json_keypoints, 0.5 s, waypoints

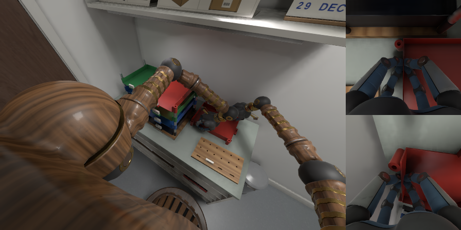R 889 49 34, 20 42 -88, -79 60 11, 1, tips 0 -11 178, 11 3 176, 0 10 178, -11 -3 177. L 641 206 33, -3 55 -84, 68 62 39, 2, tips 0 12 177, 10 0 177, 1 -10 177, -10 2 176. Base. Head 38 49. Camera 101 48 772, 51 40 -76, 61 -79 0
{"right": {"points": [864.7, -1.5, 139.8, 897.2, 42.7, 32.5, 880.3, 55.6, 34.8], "thumb": [0.0, -10.6, 177.5], "index": [10.5, 2.8, 176.1], "middle": [0.5, 10.3, 178.0], "ring": [-10.7, -2.5, 177.0]}, "left": {"points": [644.4, 140.7, 133.5, 648.6, 213.2, 37.4, 633.6, 199.4, 28.8], "thumb": [0.0, 11.6, 176.7], "index": [10.3, -0.4, 177.3], "middle": [0.5, -10.1, 177.4], "ring": [-10.3, 1.5, 176.2]}, "base": [0.0, 0.0, 0.000], "head": [0.656, 0.863]}

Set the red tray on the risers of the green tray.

{"right": {"points": [824.7, -23.8, 203.4, 861.8, 16.8, 96.2, 847.3, 30.5, 98.3], "thumb": [0.0, 28.9, 141.0], "index": [-41.1, -0.4, 120.3], "middle": [-0.3, -43.4, 118.3], "ring": [40.3, 1.5, 122.0]}, "left": {"points": [618.9, 137.6, 198.9, 628.5, 207.7, 101.5, 613.8, 196.4, 94.0], "thumb": [0.0, -25.8, 143.4], "index": [-43.0, 0.3, 119.2], "middle": [0.3, 42.8, 118.4], "ring": [39.7, -1.5, 123.2]}}
